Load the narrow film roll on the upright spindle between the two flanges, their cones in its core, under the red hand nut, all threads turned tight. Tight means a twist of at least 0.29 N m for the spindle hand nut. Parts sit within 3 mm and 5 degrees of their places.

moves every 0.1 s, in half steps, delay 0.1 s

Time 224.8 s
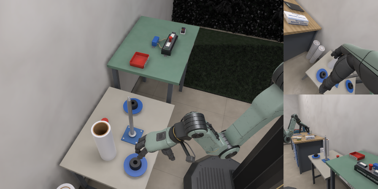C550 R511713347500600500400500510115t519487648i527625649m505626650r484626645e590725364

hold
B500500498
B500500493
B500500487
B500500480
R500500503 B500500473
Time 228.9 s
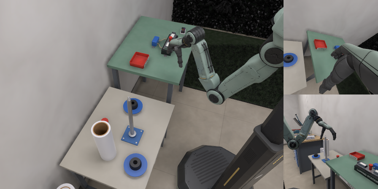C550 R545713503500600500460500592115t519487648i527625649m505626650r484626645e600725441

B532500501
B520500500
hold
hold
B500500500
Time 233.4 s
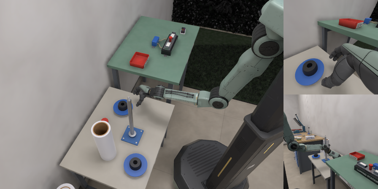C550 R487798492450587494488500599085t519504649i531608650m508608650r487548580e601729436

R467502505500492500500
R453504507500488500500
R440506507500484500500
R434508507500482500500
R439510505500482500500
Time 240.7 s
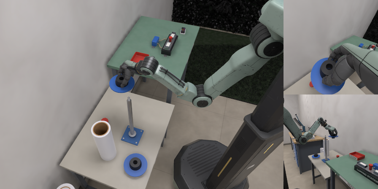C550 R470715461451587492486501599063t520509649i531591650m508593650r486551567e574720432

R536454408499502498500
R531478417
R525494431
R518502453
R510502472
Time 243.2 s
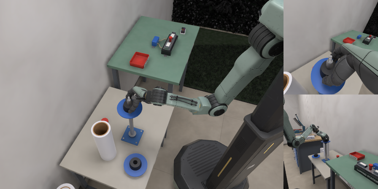C550 R480741435450587494487500599063t520510649i531591650m507593650r486552567e593727423

R502596499
R500596500
R500596500
R500594500
R500594500
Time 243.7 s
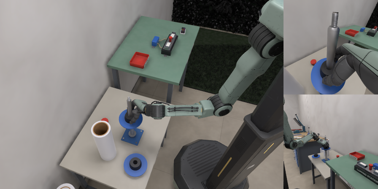C550 R480769435450587494487499599063t519510649i531591650m507593650r486552567e600729425

R503596500
R500592500
R500586500
R501568502
R502550499
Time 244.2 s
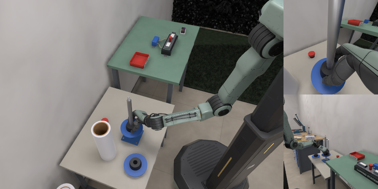C550 R480796435450586494487500599063t519510649i531591650m507593650r486552567e598729424

R500534500
R503526500
R501522502
R500516500
R500508500
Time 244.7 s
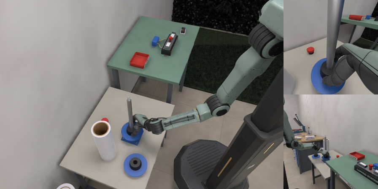C550 R480804435450586494487499599063t519510649i531591650m507593650r486552567e596728424

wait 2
Rt501521498i499489498m500490498
R500502500t499500500i500499500m500499500
Ri500501500m500501500
Rt499500500
Rt500501500i500501500m500501500
Rt499500500i500501500m500501500
Rt500496500i500505500m500505500r500500501
Rt499495500i499513500m500511500r500498505
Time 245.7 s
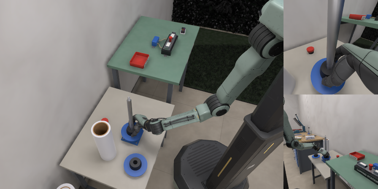C550 R480804435450586494487500599068t520507649i531593650m508595650r486552567e596728424

Ri500513500m500512500r500499506
Rt500501500i500508500m501511500r500499506
R503496500t500503500i500501500r500499506
R506488500t500504500r500498505
R518478503t500503500m500498500r500498505
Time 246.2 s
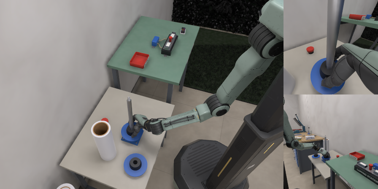C550 R480803435450586494487500599084t519504649i531606650m508609650r487550576e597729424

R538468504m500496500
R556464507
R570468508
R573476508
R569480509
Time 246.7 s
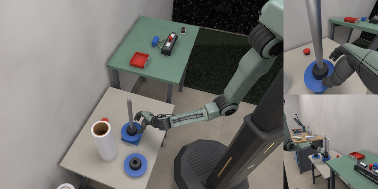C550 R494795437450586494487500599080t519507649i531605650m508606650r487548580e615732427

R555484508
R535488504
R517492501
R506498500
hold
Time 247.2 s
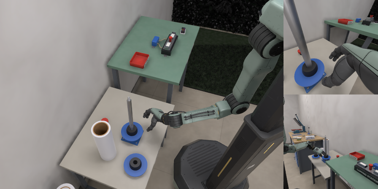C550 R505791438450586494487500599080t519507649i530605650m508606650r487548580e624732429

hold
hold
Rt500499500i500503499
Rt500487500i500516496m499509499r500500507
Rt497470494i499534487m499525493r498511531
Rt498459484i497543479m498536486r496554554
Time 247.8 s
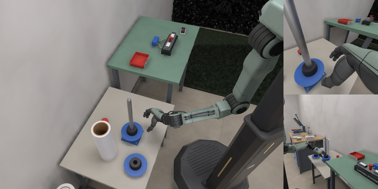C550 R505792438450586494487500599093t519500649i531614648m508610649r487548584e624732429

Rt502464479i497531483m497540479r494598539
Rt501477482i498519487r496594512
Rt501491490r502559489
Rt500497496
Rm500502499r503508495
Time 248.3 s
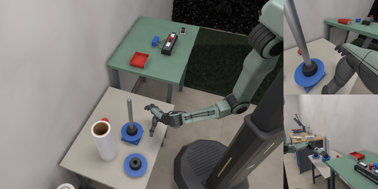C550 R505792438450586494487500599115t519457627i528655626m505655627r483652625e624732429

R502498496502502499500t500504503i500496504m500497504r501498503
R502494490504502499500t500507507i500493507m500493507r500493507
R499486474506502500500t500510510i500490510m500489510r500489511
R496476453507502499500t500511509i500489510m500488510r500489510
R488466431t500512508i500488509m500488509r500489509
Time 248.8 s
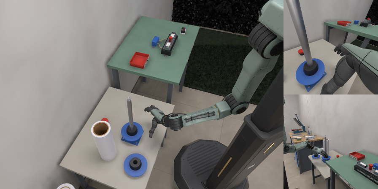C550 R505789434450587498489496599115t519465634i527647634m505647635r484646632e623732429

R481456414504498499500i500488508m500489508r500488508
R472450403504496502500i500488507m500489507r500488507
R463446402t500503502i500490507r500494503
R451442407500494500500t500502501i500496503m500495503r500495503
R438438416501492502500t500503502i500496502m500496502
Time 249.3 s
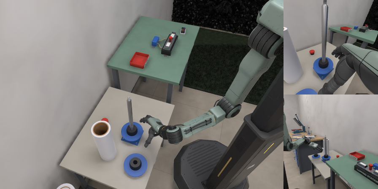C550 R498776410449586501488492599115t519476642i527631647m505631647r484631642e611731423

R429436430501492502500t500506503
R419432446498492501500t500504502i500499500
R412430468498494501500t500512503i500496501m500495501
R407430488497494503500t500502501i500505498m500500501
R409432510495494504500t500501501m500501500
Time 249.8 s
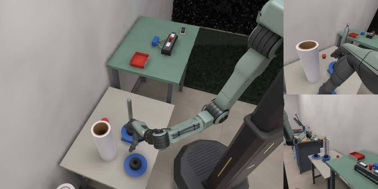C550 R476758395448586498482491598115t519486645i527619651m505626649r484629644e591725410

R413434533495494504500
R427444544494496505500
R446458547492498507500
R464472541491498505500
R483486526493500504500
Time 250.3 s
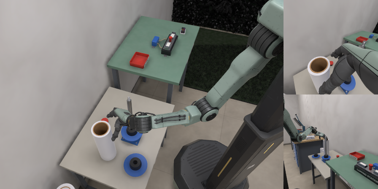C550 R456743404446583491478496598115t519484646i527623650m505628648r484629644e576719410

R495494512494500502500
hold
hold
R500500500
hold
R497502500
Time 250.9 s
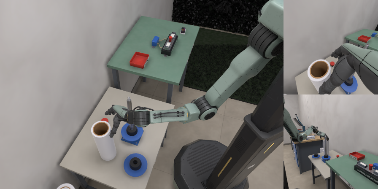C550 R454742406445582488478500597115t519484646i527623650m505628648r484629644e575719412

R493510498
R485520497
R478532496
R472540495
R469546495498500501500
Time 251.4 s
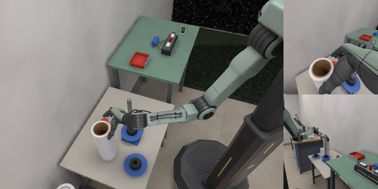C550 R450747405445582488478500597115t519484646i527623650m505628648r484629644e573717411

R472540495
R478534496
R480528496
R485522497i501507497
R489518496i501508497
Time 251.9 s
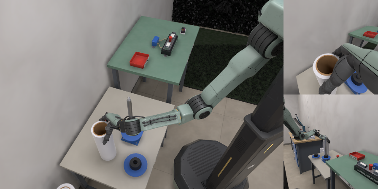C550 R443757404444582487478500598115t519484646i527624649m505628648r484629644e567714410

R490516495
R492512497500500500500i500506497
hold
R499506498t500501501i500502498
Ri500502497
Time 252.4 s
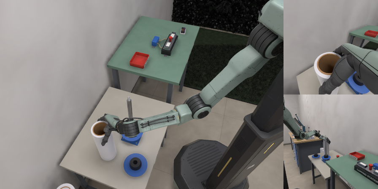C550 R441759404444582487478500598115t519484646i527630647m505628648r484629644e565712409

Ri500504497
Rt501502501i500496502m500497502r500497501
R498504501i499500500m500495501r500495501
Ri500499500m500495501
Ri500498500m500495500r500496501
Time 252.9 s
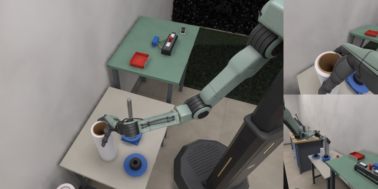C550 R441760404444582487478500597115t519479645i527633646m505624650r484625645e565712409

Ri500499499m500495500r500495500
Ri500499499m500495500r500494500
Ri500499499m500495500
Ri500499499m500495500r500494500
Ri500499499m500495500r500494500
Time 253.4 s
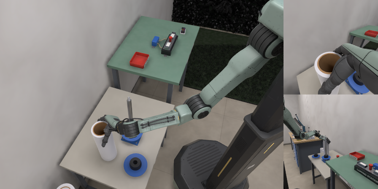C550 R441760403444582487478500597115t519478644i528632646m505617650r484617645e565712409

Rt500506502i500500499m500495500r500494500
Rm500495500r499494500
Rm500495500r499494500
Rm500495500r500494500
Rt500505501i499499499m500499500r500501500
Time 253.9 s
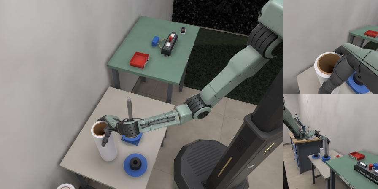C550 R441760403444582487478500598115t519481645i528631647m505610650r484608645e565712409

Rt500519505i499486505m500496500r500505500
Rt500533506i499478506m500492499
Rt501544505i499473506m500488499
Rm500488499
Rt502538504m500488499
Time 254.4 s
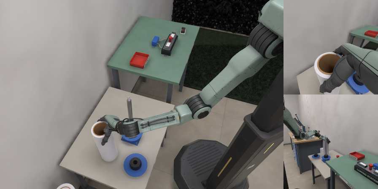C550 R441759404444582488478499598108t519491647i528628648m505608650r484612645e565712409

Rt502535504
hold
hold
R500504503
R500494503e500486500
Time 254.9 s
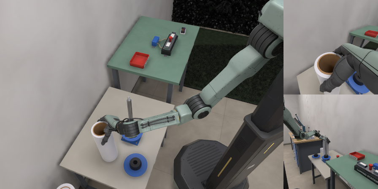C550 R441759403444582487478500597108t519490647i528627648m505608650r484612645e565712409

R498478501e500470500
R498458501e497460500
R500436500e500458500
R503430500e500458500
R506432500t507536504e501460502
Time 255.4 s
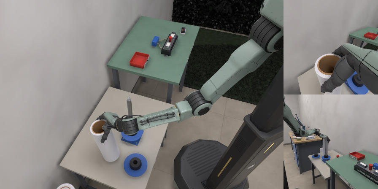C550 R441750404444582488478499598105t515490647i528623650m504606650r484612645e565703409

R504444502e501460502
R503452500e500458500
R503450500t508537504i498482504m501491499e500458500
R503446500e500458500
R503448500e500458500
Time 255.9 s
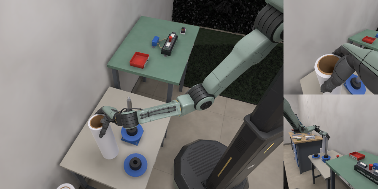C550 R441739404444582488478499598104t516490647i527621650m504606650r484612645e565693409

R503452500e500458500
R503454500e500460500
R504460502e501462502
R506470500e501466502
R506482500
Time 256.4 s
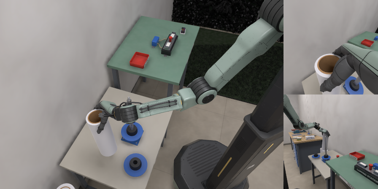C550 R441728404444582488478499597104t518491648i526622650m504606650r484612645e565680409

hold
hold
hold
hold
R506482500
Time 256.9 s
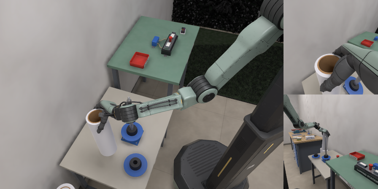C550 R441728404444582488478499598104t518491648i526622650m504606650r484612645e565680409

R506472500501500502500
R506454500504500505500
R508436501507500508500
R513412502508502509500
R518394506508504506500
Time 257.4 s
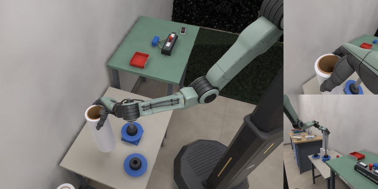C550 R442718404440580492478494597104t518491648i526622650m504606650r484612645e567681409

R522382507505504503500
R526380512503504503500
R532380515
R533380517499502498500t506535504i500483504
R535382520499504498500
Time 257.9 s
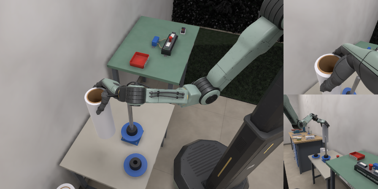C550 R448685408438578496482490598104t518491648i526622650m504606650r484612645e567681408

R539382524
R546386529500504500500
R551392535500506500500
R558400542
R563412551499504498500
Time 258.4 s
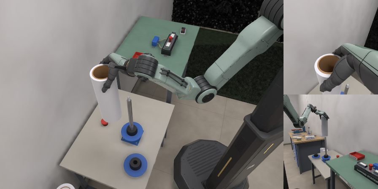C550 R459660415437578499485490598104t518491648i527622650m504606650r484612645e564678408

R569434562499506498500
R572456568500506500500
R565478563502504499500i499484504m501490500
R550494552502504499500
R534502534
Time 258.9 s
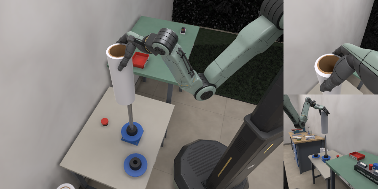C550 R477648433438578501490490599104t518492648i527623650m504608651r484612645e565681414

R521502519
R509500508t505532503i499482504m501487499
hold
R504492499500502500500
hold
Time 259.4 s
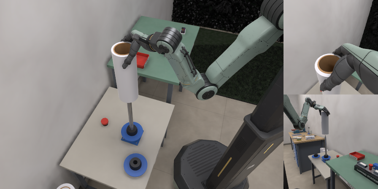C550 R479650435438578502490490599104t519492648i526623650m504608651r484612645e567683416

hold
hold
hold
R506490500
R507490502
hold
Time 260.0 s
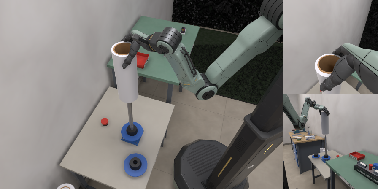C550 R479650435438578502491490599103t519492648i526623650m504608651r484612645e567683415

hold
Rt503532503i500484504m501488499
hold
R506496498
R506504498501500502500
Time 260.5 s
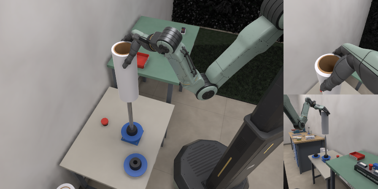C550 R479650436438578502491490599104t518492648i526624649m504608651r484612645e567683415

R505516496
R505526496
R506540498
R506558500
R506576500
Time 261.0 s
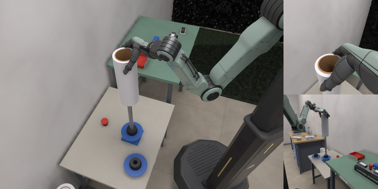C550 R479659435437578503491489599104t518492648i527624650m504608651r484612645e573686416

R506588500
R506594500
R504596499
R504596499
R506596500
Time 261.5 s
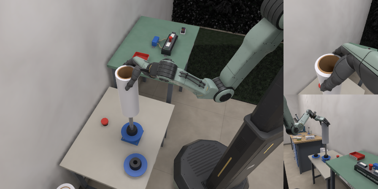C550 R479690435437578503491489599104t517492648i527624650m504608651r484612645e593695421

R506594500
R506594500
R506594500
R506594500
R506584500
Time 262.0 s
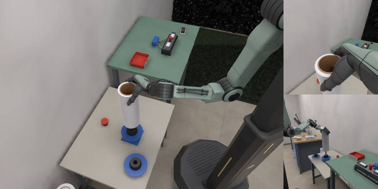C550 R479716435437578503491489599104t517492648i527624650m504608651r484612645e602697424

R504568499
R504548499t505531504
R504532499
R504524499500500500500
R503522500
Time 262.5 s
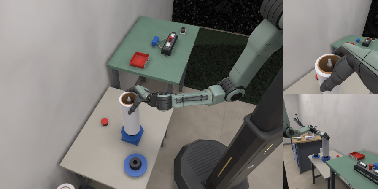C550 R479734435437578503491489599105t518492648i527624650m504607651r484612645e605698425

R504520502
R506520500
R504520499
R504516499
R504508499
